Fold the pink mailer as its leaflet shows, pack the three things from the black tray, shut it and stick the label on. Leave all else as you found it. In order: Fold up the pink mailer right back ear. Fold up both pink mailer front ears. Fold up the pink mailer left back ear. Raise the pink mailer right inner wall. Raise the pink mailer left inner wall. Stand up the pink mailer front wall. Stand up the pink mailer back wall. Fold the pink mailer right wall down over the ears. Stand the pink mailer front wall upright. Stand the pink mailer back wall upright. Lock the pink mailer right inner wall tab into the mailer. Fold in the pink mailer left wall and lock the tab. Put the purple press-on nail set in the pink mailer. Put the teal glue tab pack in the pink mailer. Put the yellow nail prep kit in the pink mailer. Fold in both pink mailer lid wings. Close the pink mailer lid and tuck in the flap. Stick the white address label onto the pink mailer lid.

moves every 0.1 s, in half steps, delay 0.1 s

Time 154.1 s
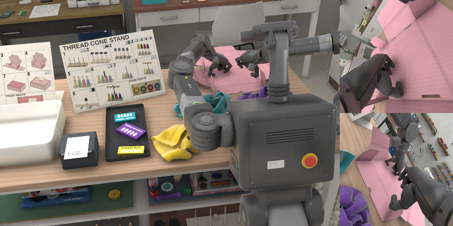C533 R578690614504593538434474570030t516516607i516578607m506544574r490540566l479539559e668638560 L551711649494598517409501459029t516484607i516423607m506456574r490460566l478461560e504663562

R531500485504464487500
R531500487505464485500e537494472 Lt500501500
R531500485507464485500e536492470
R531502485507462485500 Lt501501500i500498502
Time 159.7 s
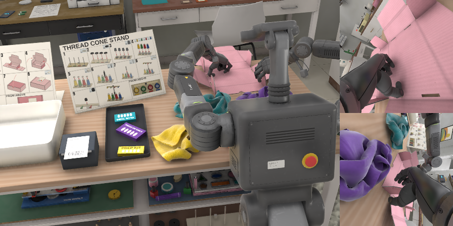C533 R599697610495586551400500491051t515512624i521578625m504579625r488579621l473579609e690649548 L551711649494598516409501459030t515484607i516422607m506456574r490460566l478461560e505663562

R497510506t500504500i500495500m500495500r500495500l500495500
R497512506t500505500i500496500m500496500
R497512506t500505500i500495500m500495500r500495500l500495500 Li500497503
R497512506t500505500i500496500r500496500
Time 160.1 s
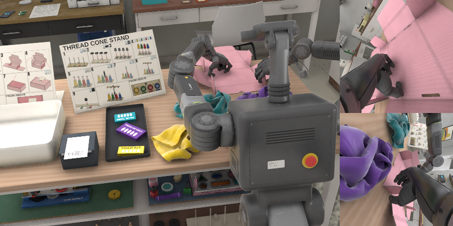C533 R599698611495586551400500491041t515517625i521572625m504572625r488573621l473574609e690650549 L551711649494598517409501459030t516484607i516422607m506456574r490460566l478461560e505663562

R499512506t500505500i500495500m500495500r500495500l500495500
R499514504t500505500i500496500r500496500
R499512504t500505500
R498508502t500505500
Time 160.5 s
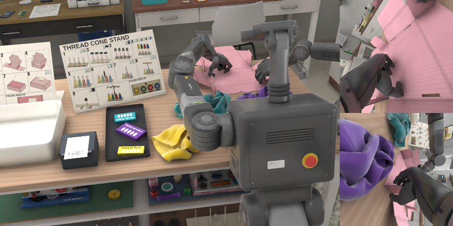C533 R599701612495586551400500491029t515523625i521567625m504567625r488568621l472569609e689651549 L551711649494598517409501459030t516484607i516422608m506456574r490460566l478461560e505663562

Rt500507498i500496499m500498499
Rt500502500i501500500m500499500
Rt500505499i500498500m500498500r499495500l500495500
Rt500499501r499498500l500498500
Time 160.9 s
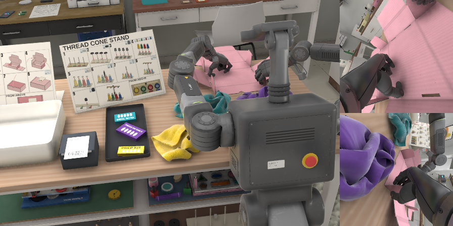C533 R599701613495586551400500491020t515529624i521564625m504565625r488567621l472569609e689651550 L551711649494598517409501459030t516484607i516422608m506456574r490460566l478461560e505663562

Rt500503500i500496500m500495500r500495500l500495500 Lt501500500
Rt500503500i500496500r500495500l500495500
Rt500504500i500496500m500495500 Li500497502
Rt500503500i500496500m500495500r500495500l500495500
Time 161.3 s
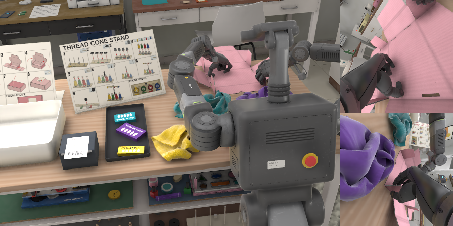C533 R599701613495586551400500491015t515531624i521561625m504561625r487561622l472563609e689651550 L551711649494598517409501459030t516484607i516422608m506456574r490460566l478461560e505663562

Rt500503500i500496500m500495500r500495500l500495500
Rt500504500i500495500m500495500r500495500l500495500
Ri500495500m500495500r500495500l500495500
Rt500504500i500495500m500495500r500496500l500496500
